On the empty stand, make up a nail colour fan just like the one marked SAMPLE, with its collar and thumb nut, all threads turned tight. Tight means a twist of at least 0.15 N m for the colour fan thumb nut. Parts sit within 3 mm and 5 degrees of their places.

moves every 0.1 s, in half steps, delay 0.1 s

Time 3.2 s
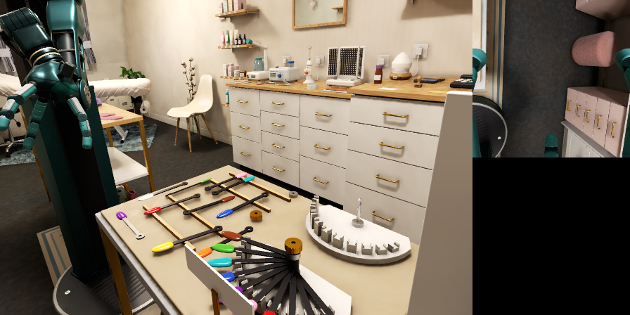C521 R398538395490583445407473476148t500416653i573542653m427542653e377529471

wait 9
R501500502502500499500
R510498512505498493500t500506500i495497500m505497500
R520498525509498485500t500512500i490494500m510494500
R530500537517496476500t500511500i490494500m510494500
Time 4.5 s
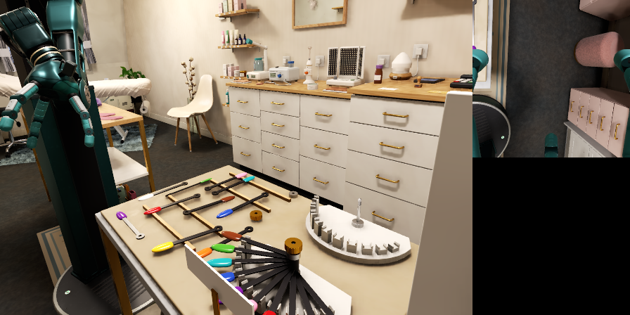C521 R399538397493585447406477475144t500419653i570540653m430540653e377529471

R538504547522494469500t500509500i491495500m509495500
R542506558520494471500t500506500i491495500m509495500
R546508569515496477500t500505500i491495500m509495500
R546510576511498486500t500505500i491495500m509495500
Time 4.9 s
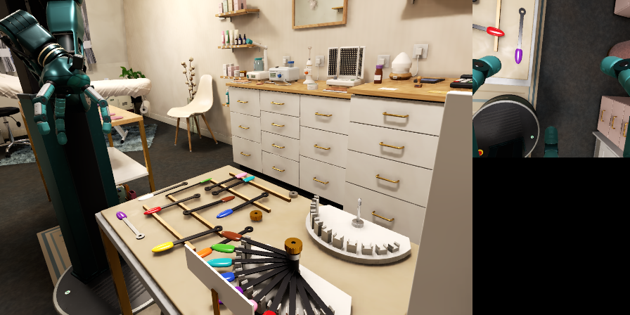C521 R409539409513590459405500470117t500432653i557533653m443533653e376530474

R542512580508500491500t500507500i491495500m509495500
R536512582508500491500t500508500i491495500m509495500
R531514583509500492500t500508500i490494500m510494500
R526514582512498496500t500508500i490494500m510494500
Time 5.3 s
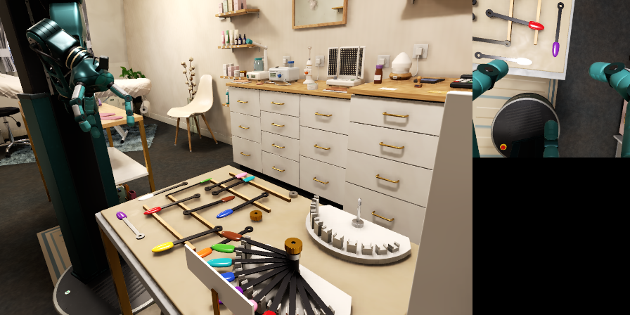C521 R418542426520592465405510470095t500440653i547527653m453527653e376535486

R522516580512498496500t500508500i490494500m510494500
R517518571510500497500t500508500i490494500m510494500
R513520557509500498500t500509500i489494500m511494500
R507520541506500501500t500512500i489494500m511494500
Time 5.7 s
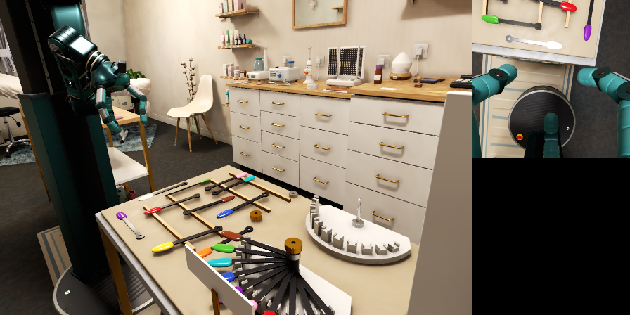C521 R422545443523593473405514471070t500450653i535520653m465520653e374538498

R505520525t500512500i489493500m511493500
R502512512t500513500i489493500m511493500
R500504503t500513499i488493499m512493499
Rt500513499i493496499m507496499
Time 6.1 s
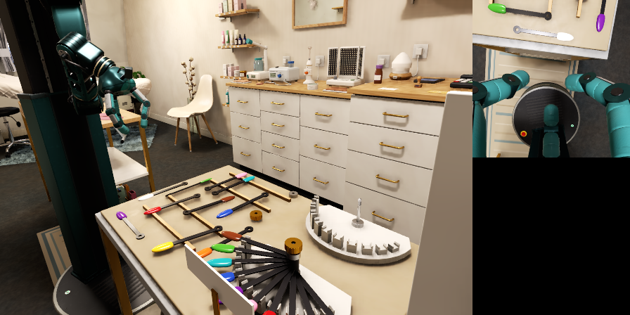C521 R423549448522594474405514471040t500465653i522513653m478513653e372538504

Rt500513500i495497500m505497500
Rt500512500i497498500m503498500
Rt500501500i497498499m503498499 B501500503
Rt500503498i491495496m509495496 B502500510
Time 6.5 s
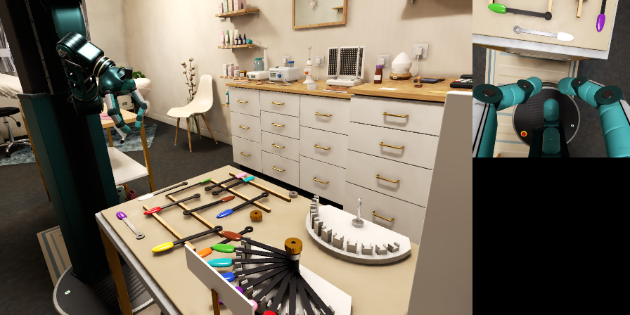C521 R423549448522594474405514471019t500481653i515509653m485509653e372538505

Rt500501500i499500500m501500500 B504500518
Rt500505499i497498499m503498499 B505500526
R503500500t500507498i496497498m504497498 B507500534
Rt500500501i502501501m498501501 B508500541
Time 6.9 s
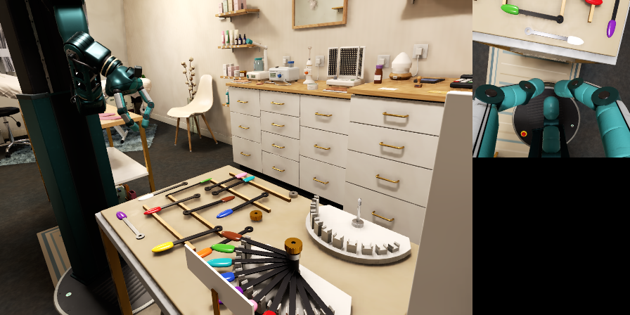C521 R429549451524594476407514465012t500483652i511506651m489506651e374538505

Rt500499501i502501501m498501501 B510500547
Rt500499501i505503502m495503502 B511501553
B512501559
Rt500501500i502501501m498501501 B513501563
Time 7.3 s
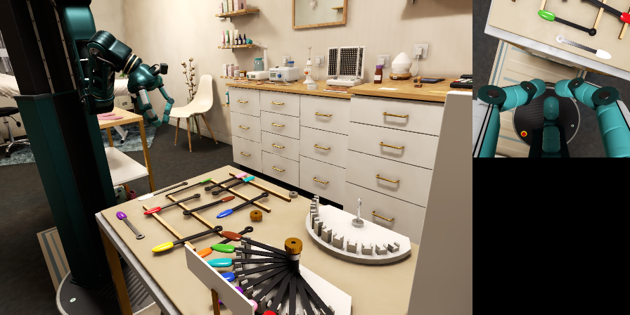C521 R443549462527594479414514451013t500484652i513507652m487507652e380538506

R501500502 B514501567
B515501572
B516501576
B516501579
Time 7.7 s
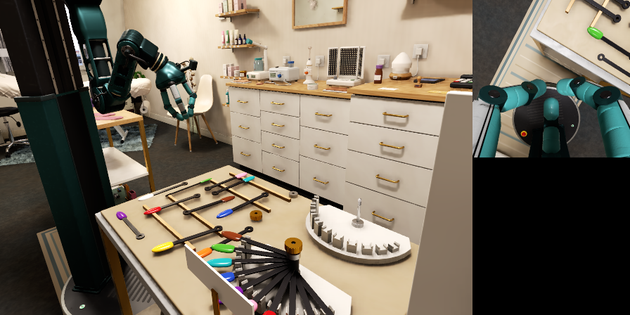C521 R461549482531594487428514432015t500485652i514508652m486508652e390538510

B517501581
R500500502 B517501582
B517501582
B517502582
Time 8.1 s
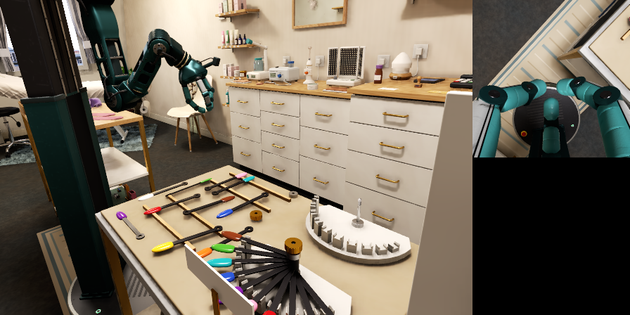C521 R473549503534594494445514418015t500485652i514508652m486508652e397538514

B517502582
B516502579
R500500500 B516501576
B516501574
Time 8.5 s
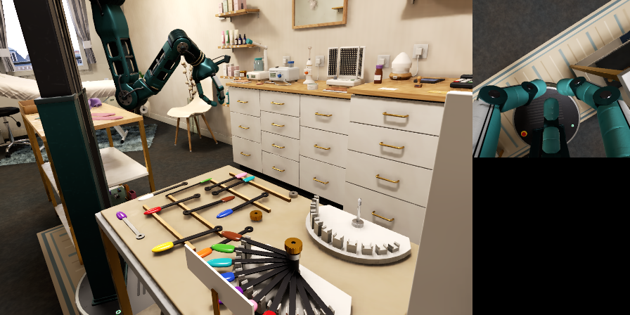C521 R481549530534594502467514407015t500485652i514508652m486508652e404538521

B515501571
B513501567
B512501561
B512501556
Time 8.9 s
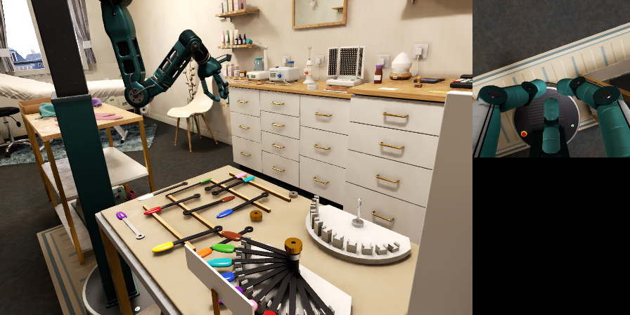C521 R482549554533594509487514402015t500485652i514508652m486508652e408538529

B511501550
R501500498 B509501543
B507501536
B506501529
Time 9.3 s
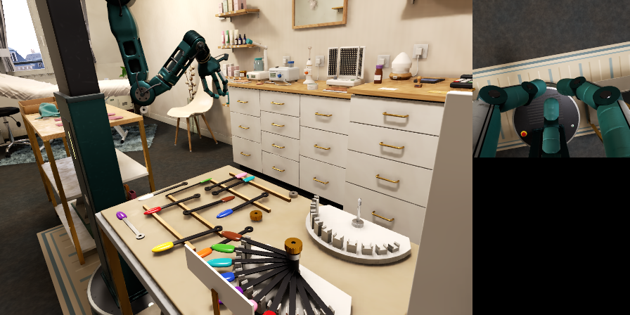C521 R479549570531594514502514401015t500485652i514508652m486508652e411538536

B505501522
B503501515
R501500498 B501501507
B502501500
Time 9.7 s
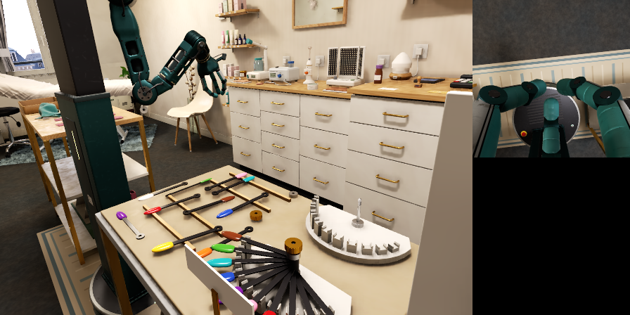C521 R478549576530594516508514401015t500485652i514508652m486508652e411538539

B507501494
B514501487
B520500479
B526500471
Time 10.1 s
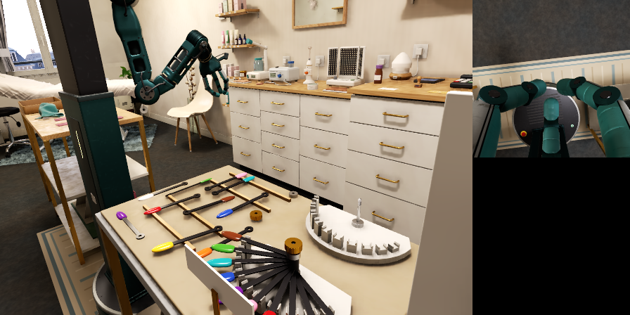C521 R483548577531594515505514401015t500485652i514508652m486508652e416538542

B533499466
B539499460
B544498456
R503502499 B549498451
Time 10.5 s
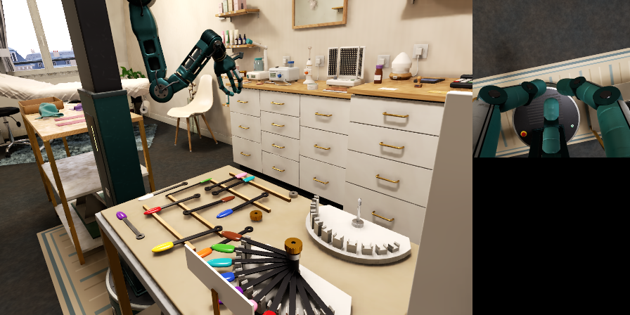C521 R498549578532594513497514401015t500485652i514508652m486508652e426538547

B554497448
B558497444
B561496441
R503500499500502500500 B565496439
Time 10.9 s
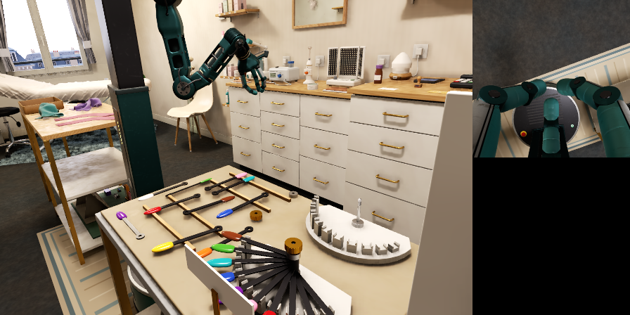C521 R528549575534594507479514403015t500485652i514508652m486508652e454538558

B568495438
B570495436
B571495436
B571495437
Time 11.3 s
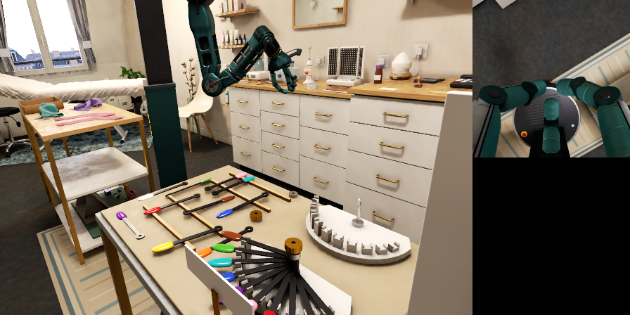C521 R556549567534594500462514409015t500485652i514508652m486508652e476538563

B572494436
B572495437
B571495440
B569495440
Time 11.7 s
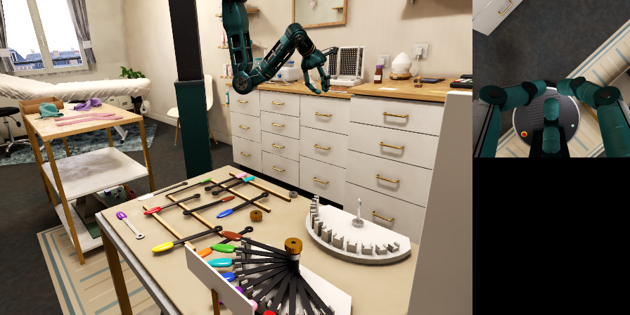C521 R587549552534594494445514418015t500485652i514508652m486508652e507538564

B567495442
B564496446
B561496449
B557496450
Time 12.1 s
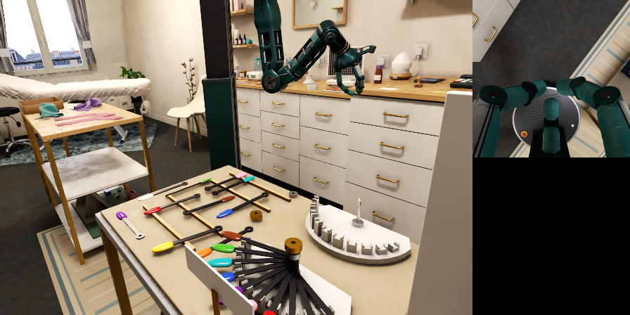C521 R612549533532594488431514429015t500485652i514508652m486508652e536538559

B552497455
B548497460
B543497464
B537498469
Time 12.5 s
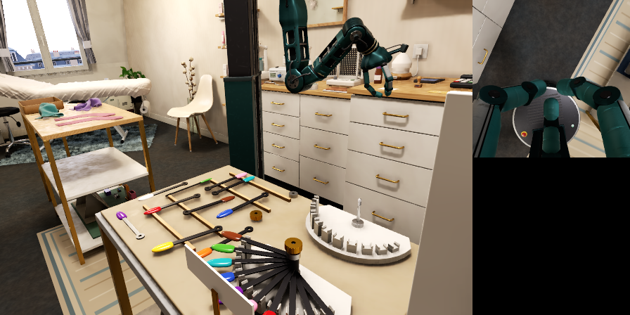C521 R629549515530594483421514440015t500485652i514508652m486508652e559538551

B531498476
B526498481
R497498503 B520499488
B513499494
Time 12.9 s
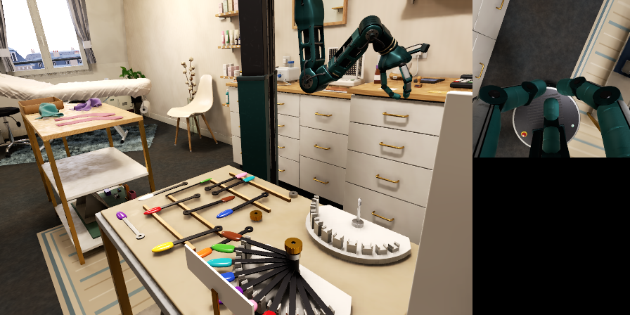C521 R638549503528594481416514447015t500485652i514508652m486508652e572538545

R499498503500498500500 B506499497
B501499497
B501499493
B502499486
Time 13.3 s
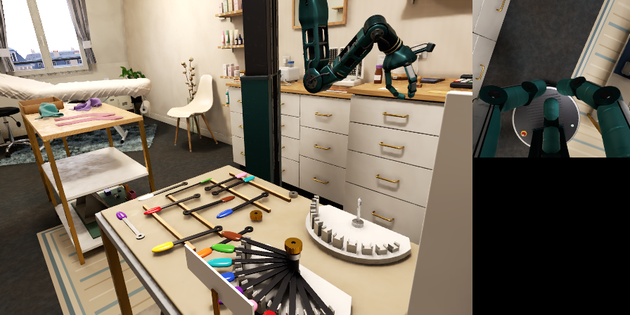C521 R640549502528594481417514447015t500485652i514508652m486508652e575538543

B504499481
B506499476
R501502497 B508499472
B509499468
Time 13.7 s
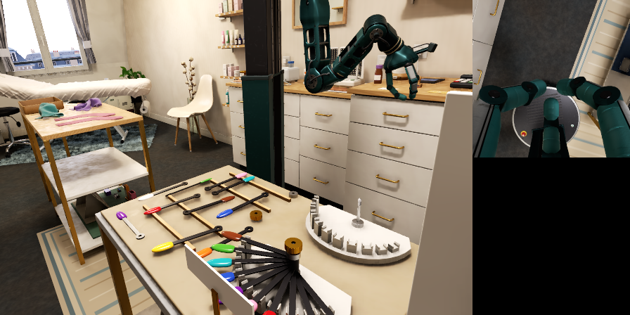C521 R638549496527594479413514453015t500485652i514508652m486508652e576538541

B510499463
B511499458
B512498453
R500500500500502500500 B513498449
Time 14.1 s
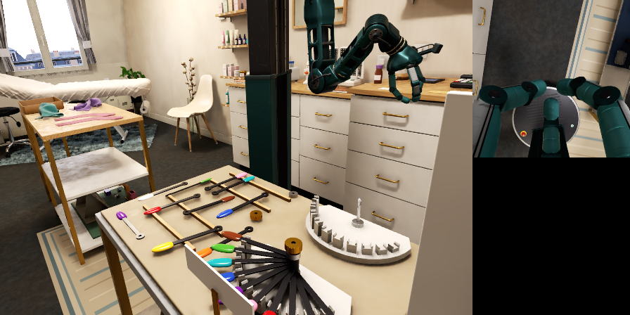C521 R634549483524594476408514464015t500485652i514508652m486508652e578538537

B514498446
B515498442
B516498438
R499500499 B517498435
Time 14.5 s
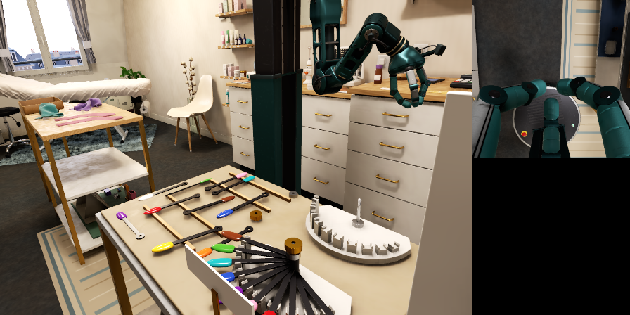C521 R625549467519594472403514482015t500485652i514508652m486508652e580538530

B518498432
B518498430
B519498428
B519498425
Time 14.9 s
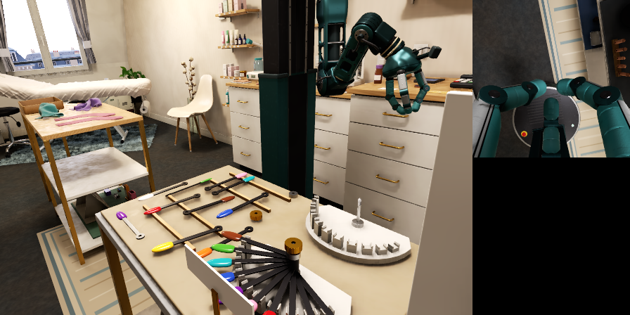C521 R611549448512594468401514505015t500485652i514508652m486508652e581538520

B520498423
B520497422
B520497421
B520497422
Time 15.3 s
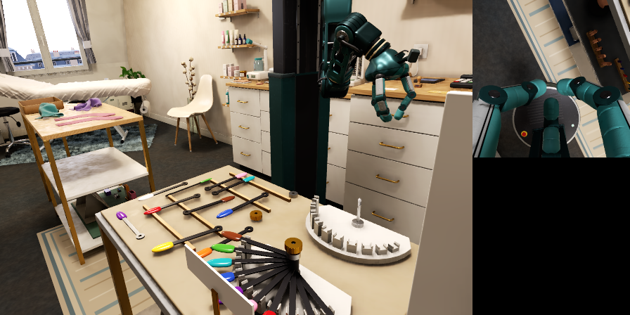C521 R587549431502594466407514533015t500485652i514508652m486508652e579538507

B521497422
B521497422
B521497423
B520497424
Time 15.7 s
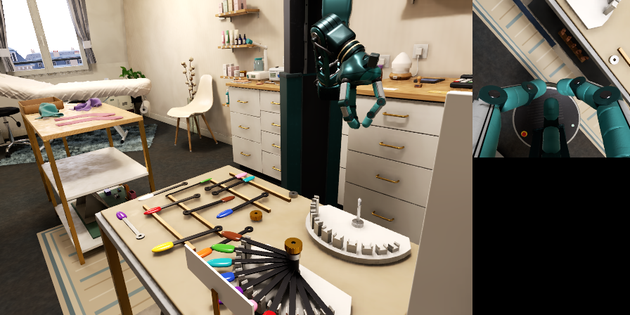C521 R563549422494594466418514556015t500485652i514508652m486508652e574538497

B520498426
B519498427
B519498428
B518498430
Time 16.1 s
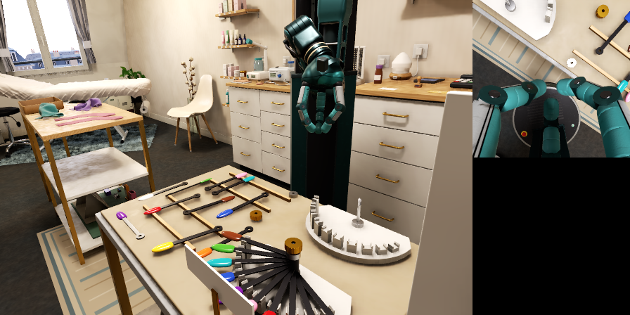C521 R541549419487594469432514572015t500485652i514508652m486508652e570538491

B518498434
B517498436
R500500500 B516498440
B514498443
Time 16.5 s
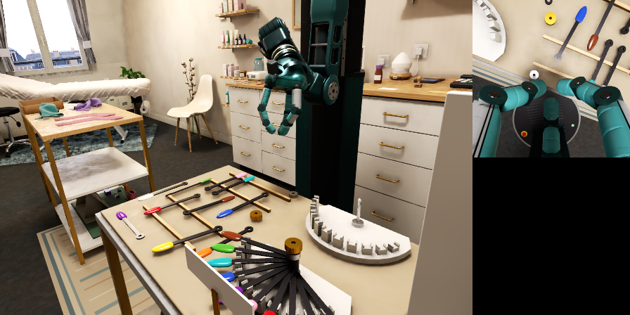C521 R519549421480594472449514585015t500485652i514508652m486508652e562538485

B513498447
B512498451
B512498455
B511498460
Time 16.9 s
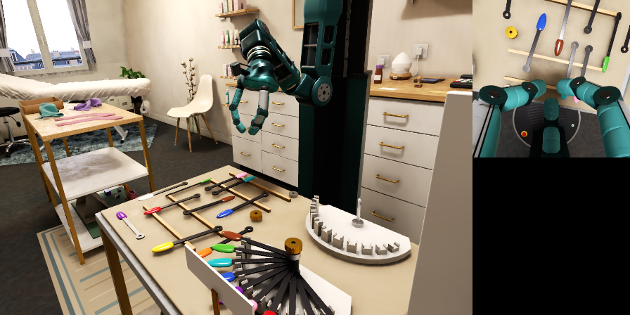C521 R502549426476594476464514592015t500485652i514508652m486508652e556538481

B509498465
B507498470
B506498473
B505498478
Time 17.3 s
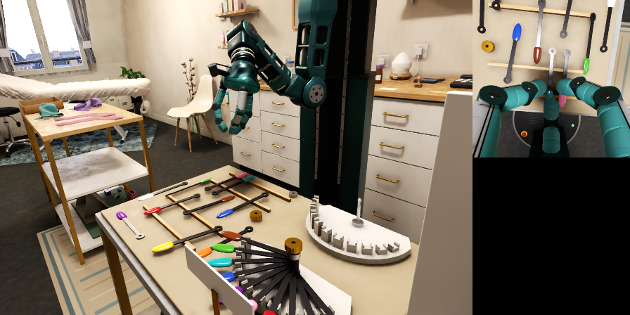C521 R492549430473594479475514596015t500485652i514508652m486508652e551538479

R501500499 B503498483
B502498488
B501498492
hold
